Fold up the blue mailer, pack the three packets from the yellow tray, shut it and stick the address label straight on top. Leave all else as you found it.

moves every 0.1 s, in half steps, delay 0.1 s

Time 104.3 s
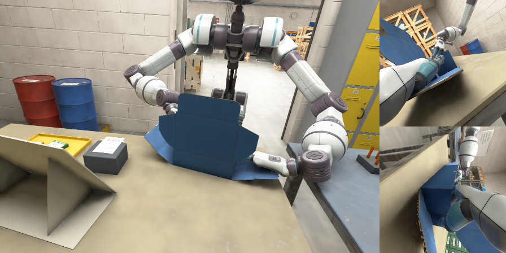C526 R494614427478561424596500473001t521546653i528567655m505566654e419574567 L565631412455586522583550475037t572372591i537324620m509307622e671577477

Rt501495500i500506500m500506500 Li502502502m489510511
Rt501491500i500510500m500510500
Rt500494500i501508499m500508500 Li502501502m491509510
Rt500498500 Li502502503m491509510
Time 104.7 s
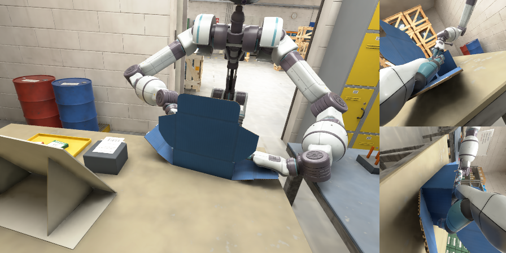C526 R494614427478561424596500472015t522539653i528574655m505574654e419574567 L565631412454586522583550474036t572372591i538323620m506309624e671577477

Rt500501500i501501500m501501500 Li502502503
Rt500500501i501501500m501502500 Lm491509510
R501486503t500499500i501502500
R502460513i500501500
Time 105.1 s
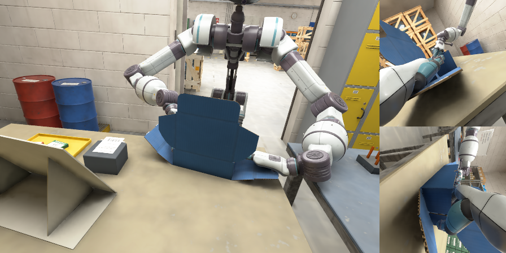C526 R494614427478561424596500472018t522538653i530577654m506577654e419574567 L565631412454586522582550474036t572372591i538322619m506309625e671577477

R499442518504500497500t500497500i500504500m500504500
R492442518507498495500t500499500i500501500m500501500
R477448512512496491500t500496500i500504500m500504500 Li502502503m492509510
R461456508517496486500t500499500i500501500m500501500
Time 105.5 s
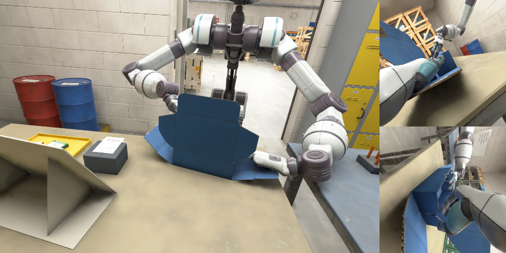C526 R493602432480564426596499473023t522537653i530580654m506580654e413565569 L565630412454586522582551474036t572372591i538322619m506309625e671577477

R450464507520496484500t500496500i500504500m500504500 Li501504504m492509509
R446468507523496483500t500498500i500502500m500501500 Li501506506m492509509
R443468505524496481500t500496500i500504500m500504500
R443466503525496480500t500498500i500502500m500502500 Li502503503m493509509
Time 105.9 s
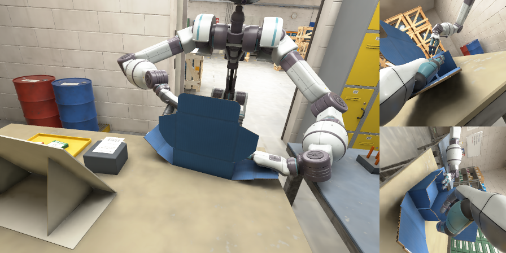C526 R484594435489575435596492475030t521533653i530583654m506583654e407553571 L565631412454586522582551474035t572372591i537323620m506311626e671577477

R441470504525496480500t500496500i500503500m500504500 Li502502502
R441472504524496481500t500498500m500502500
R441482504524496481500t500496500i500503500m500503500 Lm493508508
R441492504524496481500t500498500e496488498
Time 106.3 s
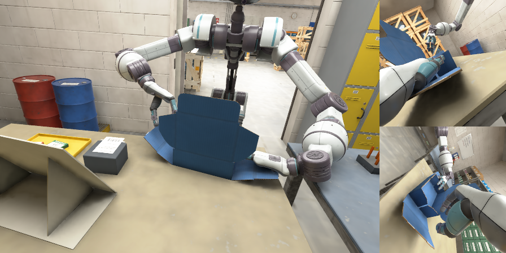C526 R473588438502585448595483476037t521530653i530587654m506587654e405548572 L565631412454586522582550474034t572372591i538324620m506312627e671577477

R441508504522496480500t500496500i500503500m500503500e499496497 Li501503503
R439518503522496480500t500499500e502502492
R441530504524496481500t500496500i500503500m500503500 Li501501502
R439534503524496481500t500499500
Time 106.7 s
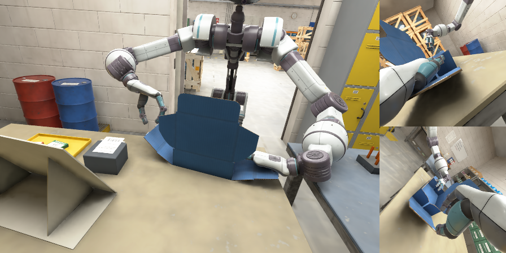C526 R462589440515591462593474475043t521527653i530590654m506590654e406548571 L565631412454586522582550474034t572372591i538324620m506312628e671577477

R441536504524496481500t500496500i500503500m500503500 Lm493507507
R441536504524496481500t500499500i500501500m500501500 Lm493506507
R443534505525496484500t500496500i500503500m500503500 Li501504504
R443534505525496484500t500493500i500506500m500506500 Lm494506506
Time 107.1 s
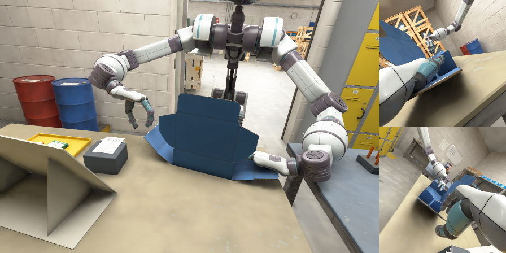C526 R450595443529593478590466473048t521524653i530592654m506593654e408552567 L565631412454586522582550474036t572372591i537322618m506311626e671577477

R458528502518498487500t500490500i500509500m500509500e507504474 Li502503504m494507507
R479518497t500490500i500510500m500510500 Li502503504m494506507
Li502503504m493507508
Lm493507508
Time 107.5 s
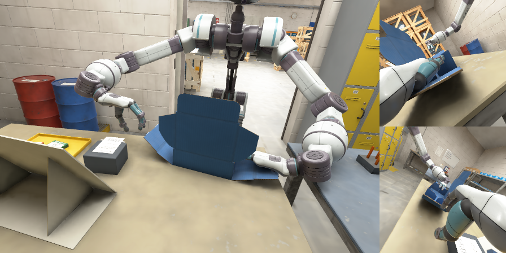C526 R444599444536592488588462471069t521514653i530603654m506603654e409552564 L565631411454586522583550474036t572372591i537323619m507309624e671577477

Rm500501500
hold
Li502503503m492508509
R501506494
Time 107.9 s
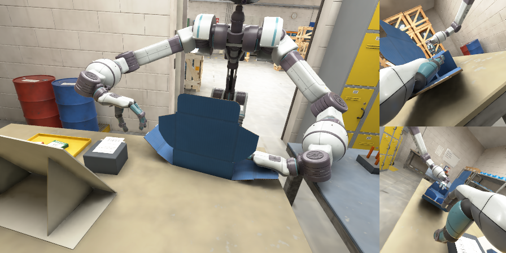C526 R444599444535593488588462471073t521511653i530605654m506605654e409552564 L565631411454586522583550475036t572372591i537323620m507309625e671577477

hold
Lm492509510
hold
hold
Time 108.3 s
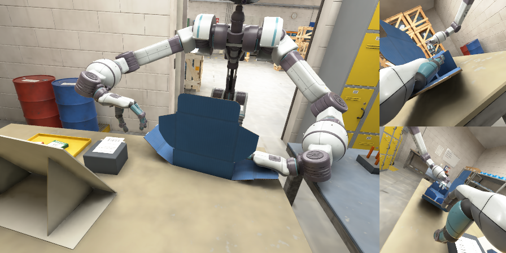C526 R444599444535593488588463471073t521511653i530605654m506605654e409553563 L565631412454586522582550474036t572372591i538323620m507309624e671577477

R498504495
R506516494500500496500 Li501502502
R522548489496500486500
R543568485493500476500 Li501501502
R556554478490500469500 Lm491508509
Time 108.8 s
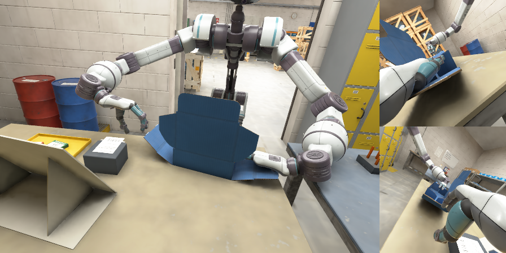C526 R448604444541590486586457472073t521511653i530605654m506605654e412559563 L565631412454586522582550474036t572372591i538323620m507309625e671577477

R565524474489500466500e530554487
R565504474487500465500e531550485 Li503503503m494509509
R565496474489500466500t500501500i500499500m500500501e531548485 Li503502503m495512512
R563494473490500469500 Li503503504
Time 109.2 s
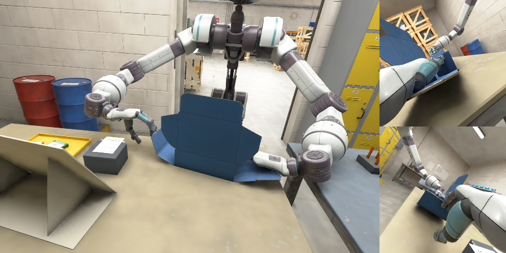C526 R461607439562576478572435476073t521511653i530605654m506605654e418569560 L564630411454586522583550475036t573372592i537321618m503311627e671577477

R562496475492498473500e542560482 Lt499500500i502505505m496507506
R557496475493500476500m500499500e551564482 Li503505506m497505505
R552498476493500480500t500499500i500501500m500501500e550558484 Lt498499500
R546502475495500484500 Lt498499501i503506506m497504504
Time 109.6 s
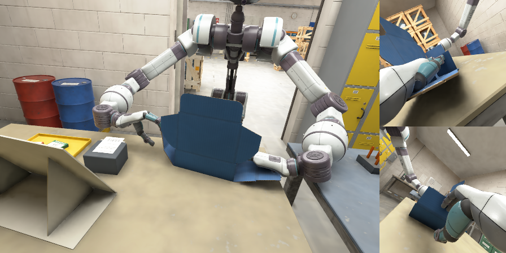C526 R474605435575561475558421481071t521512653i530604654m506603655e427581557 L565631411455586523583550476035t572372591i537321617m505313628e671577476

R543506476498500487500
R545506477498500492500i500501500 Lt499500501i503507507
R547506478e527526488 Lt501501501i503506507m496503504
R548506479501500503500e522520489 Li503504506m496503504
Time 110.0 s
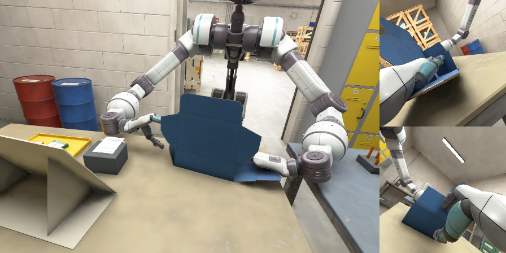C526 R483604431580555474552416483073t521511653i530605654m506605655e434587554 L565631411455586523583550476033t572372592i538324620m506313628e670577476

R547508480504500509500t501501500i500499500m500499499e508504490 Lt499500501
R544508483507500520500t501505500i500496500m500498499 Lt501500500
R536510485511500529500t501511500i500493500m500497500 Li502507507
R529510489512500536500t501519498i500488499m500495500 Lt500500499
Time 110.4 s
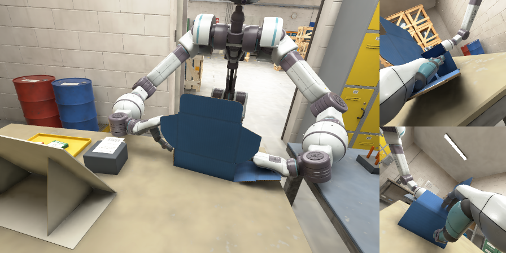C526 R492606428574562475559422480068t522514653i530602654m506602653e433585551 L564631411455586523583550476036t573372592i538321618m507311626e670577476

R522512489513500539500t501518498i500488499m500493500 Lt501500499
R516512491513500539500t499495501i500501501m500498501 Lm495505506
R511516492514500537500t499491502i500501501m500498501e470448479 Lt500499500
R510520494514500537500t499491501i500503501
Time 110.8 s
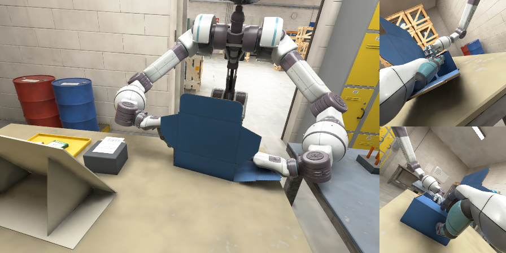C526 R496608427555582482578442475051t522525653i530595654m506597654e427576547 L565631411455586523583550476035t573372592i537324620m506310625e670577476

R508520493512500536500t500502500i500498500m500499500
R507522495513500535500t500508499i500495500m500499500 Lt501500500
R503522495512502532500 Lt498499500
R500524496511500529500 Lt499500500
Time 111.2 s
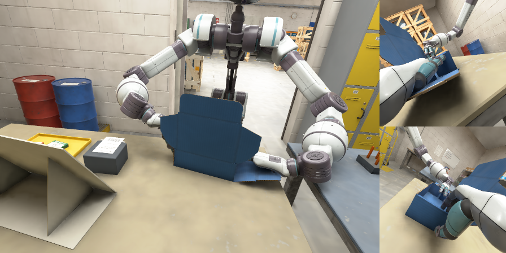C526 R496612426533594489589465470050t521525653i530595655m506596654e425568542 L565631411455586523583550476036t575373591i537324620m506309625e670577476

R500526496509500525500 Lt499500500
R500524496505500519500t500503500i500496500m500498500 Lt497499500m496507508
R497520496506500515500i500496499 Li503503504
R496516498505500512500t500504500i500495499m500497500
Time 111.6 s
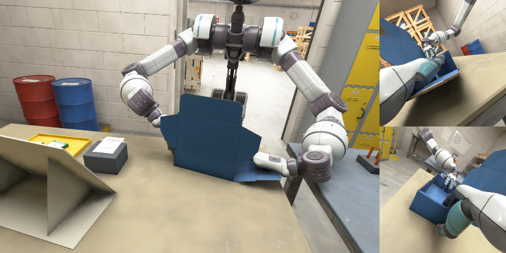C526 R496617426517598494593482469044t521529653i530593655m506595654e425565538 L565631411455586523583550476036t575373591i537324620m506309625e671577476

R497512496505500512500t500504499i500494499m500497499e498484487 Lt496499500i503503504m496508509
R499510497503500511500t500505499i500494499m500497499
R499506497503500511500t500505499i500494500m500497500 Lt496499501
R499508497505500512500t500505499i500494499m500497500 Lt496499501i503504504
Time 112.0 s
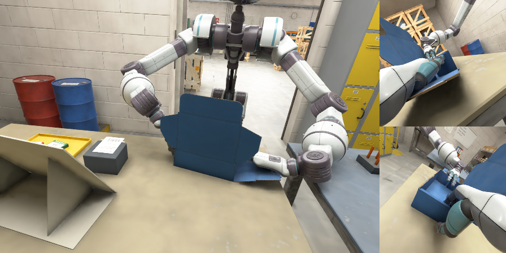C526 R495618427510599497594490468035t522534652i530588654m506591653e425562536 L564631411455586523583550476036t572372591i538322619m506310626e671577476

R497506496504500509500t501505499i500494499m500497500
R494508499501500503500t501505499i500492499m500497500 Lt496498500i503504505
R491508500499500497500t500505499i500492499m500497499
R488506500498500495500t500505500i500491499m500497500 Lt498499500
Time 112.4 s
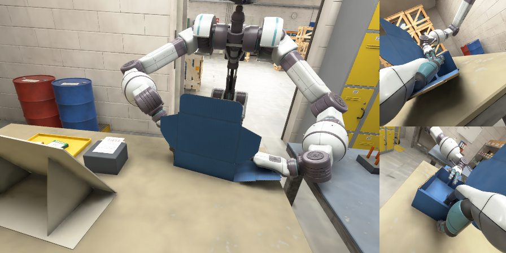C526 R495618427506600498595494468028t522540651i530588654m506589654e425562535 L565631411455586523583550476036t571372592i538321618m506310626e671577476

R488508500498500495500t500505499i500489498m500496499 Lt499500500i503506506
R486506501498500495500t500505499i499488498m500495499
R486506501498500495500t500505499i499487498m500494499
R486504501499500493500t501505499 Lt500499500
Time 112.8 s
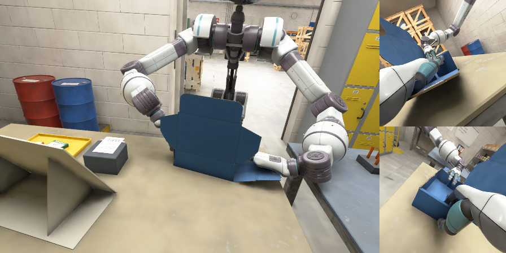C526 R494618427510599496594489468023t522544650i530587654m506588654e424563537 L565631411454586523583550476035t571372592i537324620m506310626e671577476

R487504499498500495500t501506498i500486497
R489506499499500497500t501509497i500484496m500493498 Lt501500500
R492504498498500495500t501510497m500492498 Lt501500500
R492504498494500485500t501511497i500483496 Lt501500500
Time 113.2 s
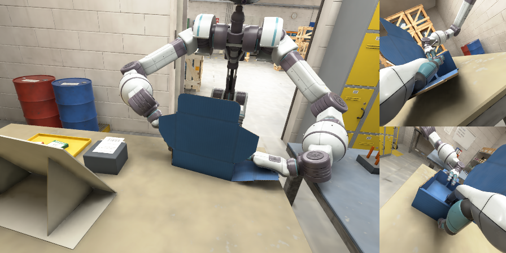C526 R493618427513599495594486468021t522545650i530586655m506586654e424564539 L564631411455586523583550476035t572372592i537324620m506310626e671577476

R488506500492500477500t501512496 Lt502501500
R488506500490500472500t501513496i500483496m500492498 Lm495507507
R488506500491500470500t501513496i499481495m500491497 Li503503503
R489506499491500470500t501514496i499481495m501491497e507530524 Lt498499500
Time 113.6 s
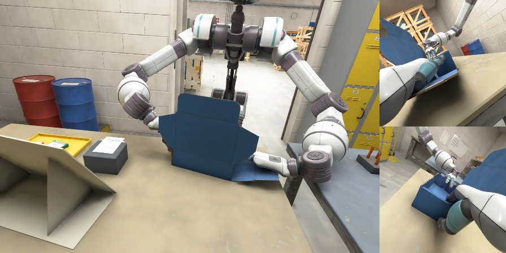C526 R492619428528595490590470470017t522547650i530584655m506584655e424570545 L565631411455586523583550476035t574373592i538323620m506312627e671577476

R492504498491500475500t502514495i499481494m501492497 Li503503504
R495502497t502514495m500492497 Lm496506506
R497500496497500494500t502515495i500483495m500493498 Lt501500500
Lm496505505
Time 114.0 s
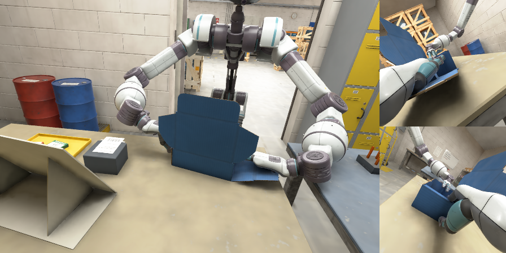C526 R492619428540591486586458471009t522550649i529579654m506579653e425573547 L564631411455586523583550476035t573372592i538321618m506313628e671577476

Rt502517493 Lt499499500m496503504
R499502497t502518493i499483494
Rt501509497i500492498m500497499 Lt499500500i503506507
Rt500499500i501500500m499500500 Lt501500500
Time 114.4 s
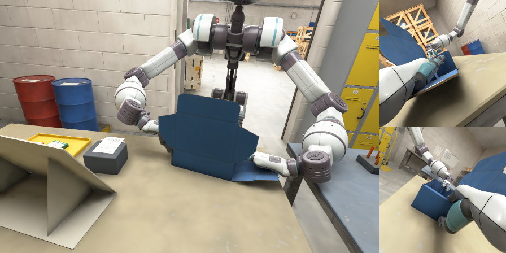C526 R492619428539591486586458471008t522550650i530578654m506578653e425573547 L565631411455586523583550477036t574372592i538321618m506311626e671577476

R500502496501500498500t499486504i500500501m500499501 Lt499500500i503506507m495505506
R503502495503500506500t499485504m500499501 Li503506507
R504502493506500515500t500501501i499495499m500499500 Lt498499500
R505500491505500519500t502518495i499489496m500496498 Li503506507
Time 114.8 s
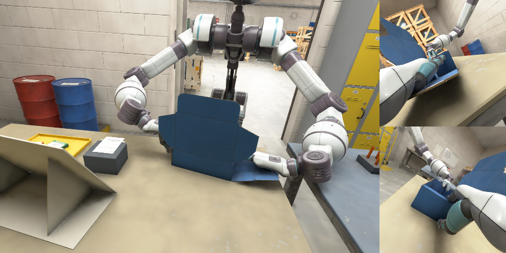C526 R492619427536593488588462470020t521538653i530578655m506578655e424571545 L564631411455586523583550477037t575373592i538322619m506310625e671577476

R507502492507500520500t502522493i500488496m500495497 Li503506506
R505500491507500520500t502524490i500484494m501493497 Lt501500500
R505500491507500520500t503524490i500484494m501493497
R507500492507500520500t503525490i499483494m500493498
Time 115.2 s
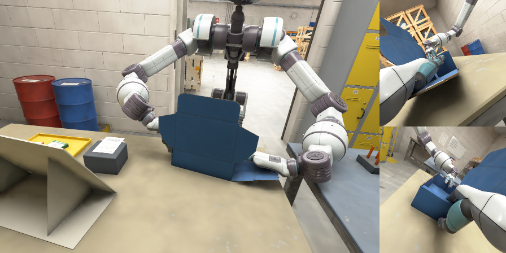C526 R492619427522597492592476468008t522547651i530574653m506575653e424566541 L564631411455586523583550477036t575373592i537324621m506310625e671577476

R507500492507500516500 Lm495507507
R506502494504500509500t502525490m500495499 Lt498499500
Rt503526489i500486495 Lt499500500
Rt503527489m500495499 Lt499500500m495505506
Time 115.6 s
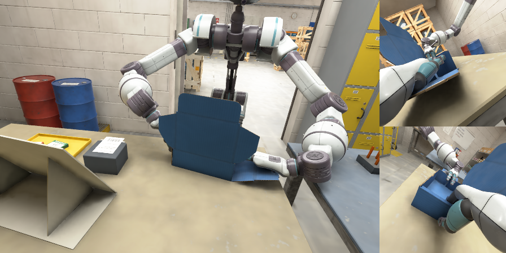C526 R492618426513599495594487468004t522548651i529571652m506572652e424563538 L564631411455586523583550477035t575373592i537324620m506312627e671577476

Rm500495498 Lt499500500m495506506
Lt498499500m495505506
R502504496498500492500 Li504504505
R498504499492500477500e501520523
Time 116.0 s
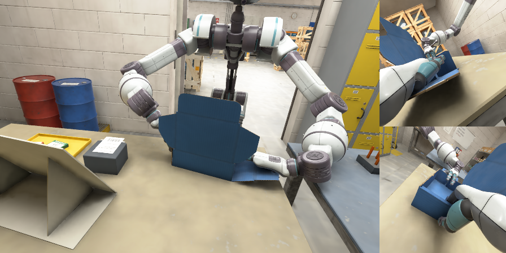C526 R492618426513599495594486468004t522548652i530571653m506572653e424564539 L564631411455586523583550477035t573372592i537324620m506311626e671577476

R494506499489500466500 Li504503504
R494504499487500461500 Li504504505
R494506499487500461500
R494506499487500461500t503525489i499483493m501493497
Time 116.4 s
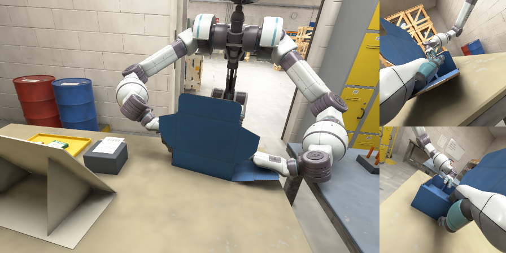C526 R492618427534593488588464470005t522548651i530573654m506574653e425572545 L564631411455586523583550477036t573372592i538321618m506310626e670577476

R494502499488500468500 Li504506507
R494504499490500476500 Lm495505506
Ri500484495m500495498 Li504507507
hold
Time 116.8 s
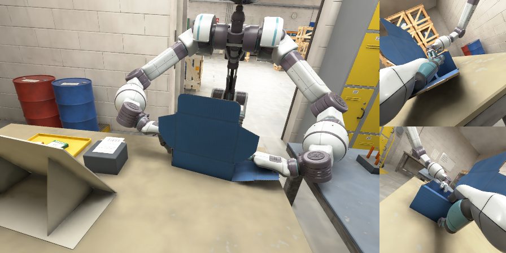C526 R492618427545588484583452471007t522545652i529573652m506572653e427575548 L565630411455586523583550477036t572372592i538321618m506310625e671576476

Lm495505506
Rt503526490i500486496m500496498
Rt501512496i500493498m500498499 Lm495506506
Rt500499500i499500500m501500500
R496504500489500494500i500499500m500500499e498508512 Li504503503m495507507
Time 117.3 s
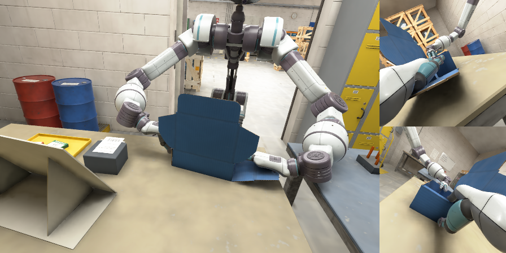C526 R492618427545588484583452470009t522545652i529575653m506573654e427575548 L565631411455586523583550477035t572372592i538324620m506309624e670577476

R499502502482502508500m500499500 Lm496507508
R501502503479506518500t499499501i501505502m499501501 Lm495507508
R505502503478506522500t499503500i501503501m500499500 Li503504505
R505502503479508525500t500507498i501500500m500498499 Li503504505
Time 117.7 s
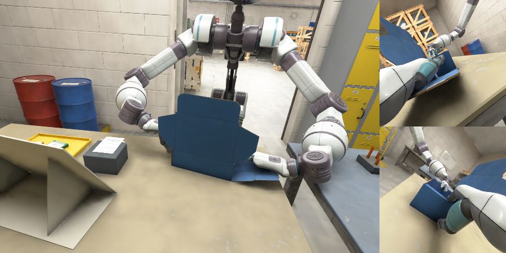C526 R492618427535590473586458473014t522543653i529578654m506575655e423573552 L564631411455586523583550477035t572372592i538323620m506311626e671577476

R508500502478508527500t500505499
R508502502479508530500t500503499i500499500 Li503504505
R508500502479508530500t500501500
R508500502480508528500t500501500i500501501
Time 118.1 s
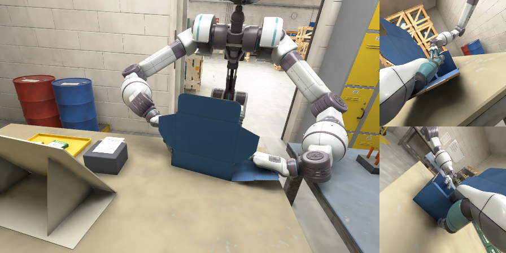C526 R492618427515590458592472473011t522544652i530577654m506574654e419569557 L564631411455586523583550477035t572372592i538322618m506311626e671577476

R508502502480508528500i500501500m500499500
R509504500480508528500t500501500i500501500e488484509
R509502500482508529500e493492508 Lm496505506
R509502500481508531500t500501500 Li503506506
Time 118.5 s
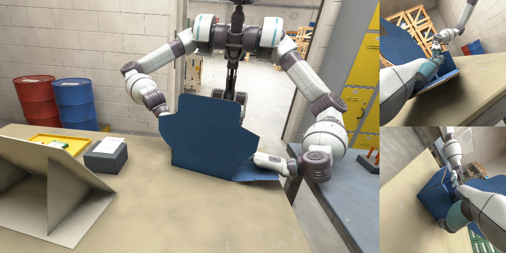C526 R493618427495584445595487471013t522543653i530578654m506573654e416566559 L564631411455586523583550477035t572372592i538322618m506311626e671577476

R509504500481508531500t500497500i500497500m500503500
R505504498486506522500t500496500 Li503506506
hold
R499504497499500502500
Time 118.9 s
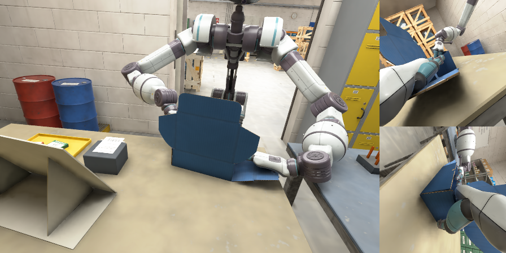C526 R494617427478574437594500467016t522540653i530576654m506576654e418570560 L565631411455586523583550477035t572372592i538324621m506310625e671577476

R499504497t500501500i500501500 Li503504505
Rt500505500i500498500m500496500 Lm495507508
Ri500497500 Li503504505
Rt500505500m500495500 Li503504505
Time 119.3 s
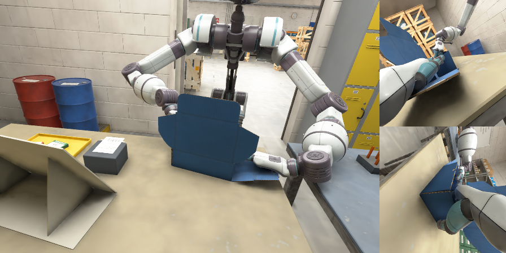C526 R494617427478574437595500467013t522541653i530575654m506574654e418570560 L564631411455586523583550477035t572372592i538323620m506310625e671577476

Rt500499500i500497500m500495500 Lm495507507
Ri500497500m500495500 Li503504505
Ri500497501m500501500
Ri500496501m500501500 Li503506506
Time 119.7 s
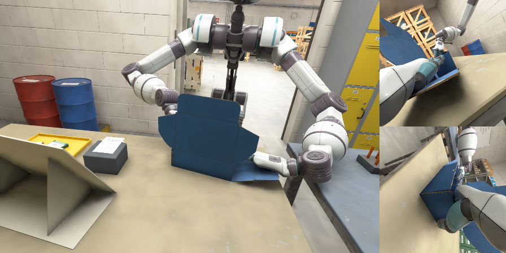C526 R494617427478574437595500467009t521541654i530571654m506569655e418570560 L564631411455586523583550477035t572372592i537321617m506312628e670577476

Ri500495500 Li503507507
Rt500503499i500497499m500499500
Rt501516496i499490496m500495498
Rt503527491i499483493m500491496 Li504504505
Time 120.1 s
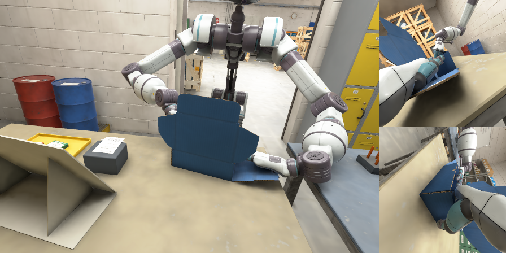C526 R494618427478574437595500467008t521541653i530569655m506570655e418570560 L565631411455586523583550477034t572372592i537324620m506311627e671577476

Rt504532487i499480490m501490495
R501504498496500503500i499479490 Li504504504
R501506498491500504500t504531487i499478490m501489495
R502506501486500504500
